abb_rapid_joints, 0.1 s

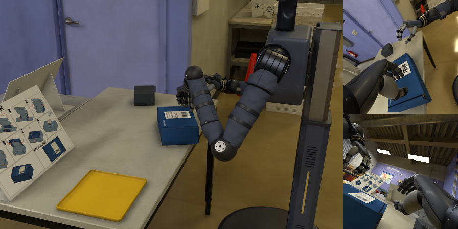R joints -20 24 -1 119 125 -30 -93, 443 -140 912, 65 64 -41, 35 23 91, 28, tips 15 25 124, 21 68 125, 4 68 126, -13 69 121, -28 71 110. L joints 20 28 -21 133 56 -91 -7, 400 89 918, 3 -11 -99, -50 86 -11, 32, tips 15 -24 125, 21 -70 125, 4 -71 125, -13 -71 122, -28 -73 109. Torso joints 667. Base. Camera -48 1661 1572, 29 -87 -39, -95 -32 1
T_ROB_R: MoveAbsJ [-19.9,24.1,-0.8,119.5,125.5,-29.5,-93.3], vmax, fine, tool0;
T_ROB_R: g_MoveTo 27.8;
T_ROB_R: Set_thumb [15.3,25.4,123.9];
T_ROB_R: Set_index [21.3,68.3,125.1];
T_ROB_R: Set_middle [3.8,68.1,125.5];
T_ROB_R: Set_ring [-12.7,68.7,121.3];
T_ROB_R: Set_little [-27.6,70.8,109.6];
T_ROB_L: MoveAbsJ [20.2,27.8,-20.6,132.8,55.9,-91.1,-6.6], vmax, fine, tool0;
T_ROB_L: g_MoveTo 31.7;
T_ROB_L: Set_thumb [14.8,-23.7,124.5];
T_ROB_L: Set_index [21.0,-70.1,125.2];
T_ROB_L: Set_middle [4.4,-70.6,125.1];
T_ROB_L: Set_ring [-12.7,-70.7,121.8];
T_ROB_L: Set_little [-27.5,-72.9,109.4];
Set_torso [666.7];
Set_base [0.0,0.0,0.0];

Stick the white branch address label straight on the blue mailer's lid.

T_ROB_R: MoveAbsJ [-19.9,24.2,-0.9,119.8,125.4,-29.2,-93.1], vmax, fine, tool0;
T_ROB_R: g_MoveTo 28.1;
T_ROB_R: Set_thumb [15.8,25.6,124.0];
T_ROB_R: Set_middle [3.7,68.0,125.6];
T_ROB_R: Set_ring [-12.7,68.5,121.1];
T_ROB_R: Set_little [-27.7,70.9,109.6];
T_ROB_L: MoveAbsJ [11.3,34.5,-8.4,139.3,62.1,-88.9,-8.7], vmax, fine, tool0;
T_ROB_L: g_MoveTo 31.8;
T_ROB_L: Set_thumb [14.6,-22.8,124.7];
T_ROB_L: Set_index [21.0,-69.5,125.0];
T_ROB_L: Set_ring [-12.7,-71.2,121.7];
T_ROB_L: Set_little [-27.5,-72.7,109.3];
Set_torso [665.7];
